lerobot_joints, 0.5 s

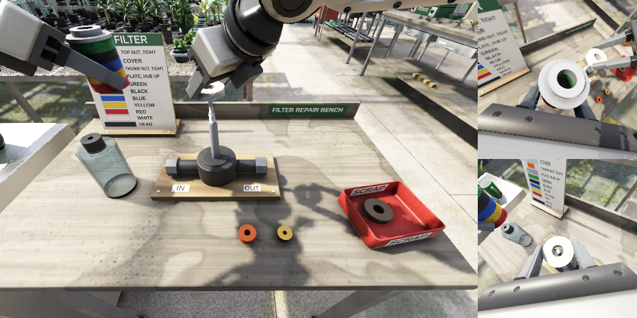R joints 123 24 -102 107 88 -48 46, 469 55 244, 50 50 -71, 71 -70 0, 55. L joints 111 72 -83 116 106 -66 3, 449 212 270, 50 -50 -71, -70 -71 0, 54. Torso joints 364. Base. Head 0 43. Camera 123 0 391, 73 0 -69, 0 -100 0
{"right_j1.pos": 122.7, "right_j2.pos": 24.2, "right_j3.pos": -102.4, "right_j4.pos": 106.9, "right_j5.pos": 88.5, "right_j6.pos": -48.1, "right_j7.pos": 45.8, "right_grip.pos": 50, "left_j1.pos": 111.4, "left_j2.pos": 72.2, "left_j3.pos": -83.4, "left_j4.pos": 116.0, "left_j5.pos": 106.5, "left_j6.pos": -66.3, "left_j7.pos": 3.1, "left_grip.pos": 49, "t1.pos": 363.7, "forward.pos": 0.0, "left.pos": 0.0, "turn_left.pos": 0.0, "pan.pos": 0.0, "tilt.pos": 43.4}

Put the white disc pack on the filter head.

{"right_j1.pos": 117.6, "right_j2.pos": 23.6, "right_j3.pos": -108.1, "right_j4.pos": 110.9, "right_j5.pos": 75.2, "right_j6.pos": -43.0, "right_j7.pos": 55.2, "right_grip.pos": 41, "left_j1.pos": 111.5, "left_j2.pos": 72.2, "left_j3.pos": -83.3, "left_j4.pos": 115.9, "left_j5.pos": 106.6, "left_j6.pos": -66.4, "left_j7.pos": 3.1, "left_grip.pos": 44, "t1.pos": 362.9, "forward.pos": 0.0, "left.pos": 0.0, "turn_left.pos": 0.0, "pan.pos": 0.0, "tilt.pos": 43.4}
